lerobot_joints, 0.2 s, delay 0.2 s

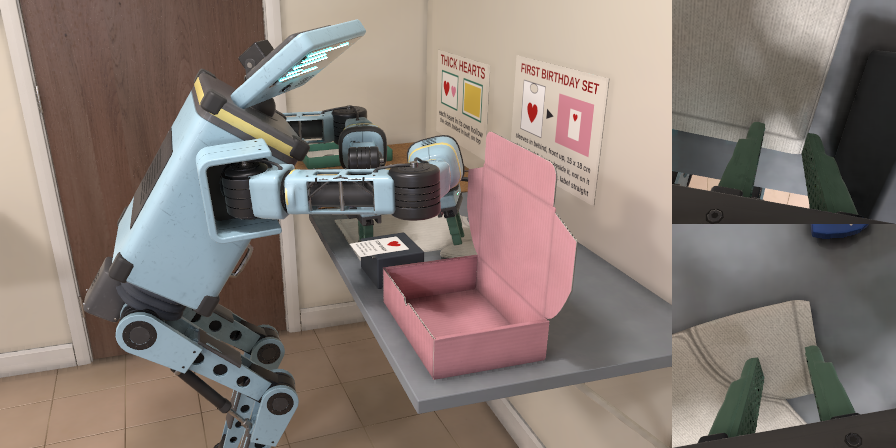R joints 128 33 -95 99 77 -89 96, 578 -171 47, 22 -14 -96, -50 -86 1, 35. L joints 125 -6 -92 99 90 -88 105, 363 -117 32, 1 -1 -100, 0 -100 1, 32. Torso joints 294. Base. Camera -31 -1507 672, 21 90 -37, 97 -24 -4
{"right_j1.pos": 127.6, "right_j2.pos": 33.1, "right_j3.pos": -94.6, "right_j4.pos": 98.9, "right_j5.pos": 77.2, "right_j6.pos": -89.1, "right_j7.pos": 96.5, "right_grip.pos": 32, "left_j1.pos": 125.0, "left_j2.pos": -5.7, "left_j3.pos": -91.9, "left_j4.pos": 99.0, "left_j5.pos": 90.1, "left_j6.pos": -87.7, "left_j7.pos": 104.8, "left_grip.pos": 29, "t1.pos": 293.6, "forward.pos": 0.0, "left.pos": 0.0, "turn_left.pos": 0.0}

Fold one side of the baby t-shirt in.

{"right_j1.pos": 125.3, "right_j2.pos": 33.0, "right_j3.pos": -95.4, "right_j4.pos": 98.8, "right_j5.pos": 75.0, "right_j6.pos": -87.4, "right_j7.pos": 97.0, "right_grip.pos": 32, "left_j1.pos": 123.4, "left_j2.pos": -5.8, "left_j3.pos": -93.4, "left_j4.pos": 99.0, "left_j5.pos": 88.4, "left_j6.pos": -86.6, "left_j7.pos": 104.9, "left_grip.pos": 29, "t1.pos": 293.6, "forward.pos": -0.1, "left.pos": 0.1, "turn_left.pos": 0.0}
